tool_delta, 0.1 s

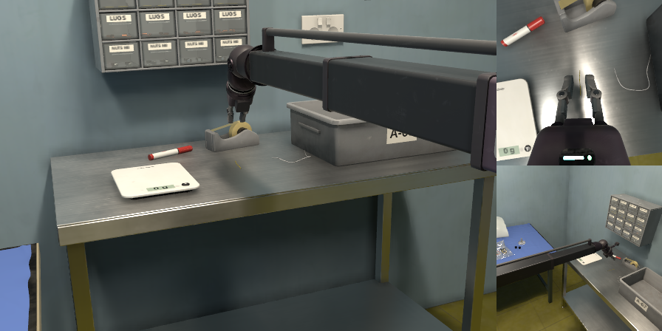R -38 267 1369, -14 76 63, 98 -1 22, 18. Camera 1170, -1 28 96, 100 3 0

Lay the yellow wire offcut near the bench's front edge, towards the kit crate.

R482500522500500500500
